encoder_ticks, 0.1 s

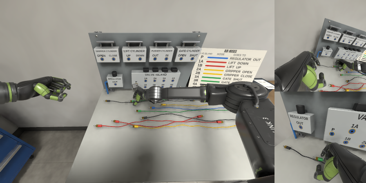R joints 91 28 -107 97 -133 39 -74, 559 19 879, 2 52 -85, 100 -2 1, 18, tips 17 24 106, 17 69 108, 6 43 74, -10 40 66, -21 39 59. L joints -26 80 47 126 -79 51 -121, 409 268 1085, 14 -78 -61, -99 -17 -1, 15, tips 17 -25 107, 17 -68 108, 6 -44 74, -10 -40 66, -21 -39 60. Torso joints 365. Base. Camera 107 0 1343, 76 -1 -65, -2 -100 0
3084,2363,827,3146,533,2496,1201,18,17,24,106,17,69,108,6,43,74,-10,40,66,-21,39,59,1755,2960,2585,3487,1146,2633,672,15,17,-25,107,17,-68,108,6,-44,74,-10,-40,66,-21,-39,60,365,0,0,2048

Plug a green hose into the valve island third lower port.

3083,2360,827,3141,528,2497,1201,17,17,23,106,17,68,108,6,43,75,-10,41,67,-21,39,59,1756,2960,2585,3487,1146,2633,672,16,17,-25,107,17,-68,108,6,-44,75,-10,-40,66,-21,-39,60,365,0,0,2048
